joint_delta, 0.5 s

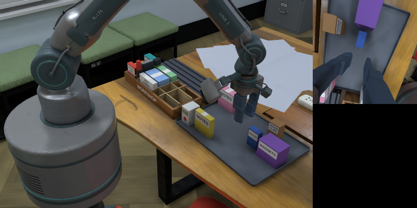R joints 54 39 101 1 40 -124, 357 -451 863, 0 1 -100, -93 37 0, 33. Torso joints 162. Base. Camera -513 -756 1556, 66 48 -58, 57 -82 -3

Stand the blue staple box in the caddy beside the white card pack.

R533547419494530472500 B500500500
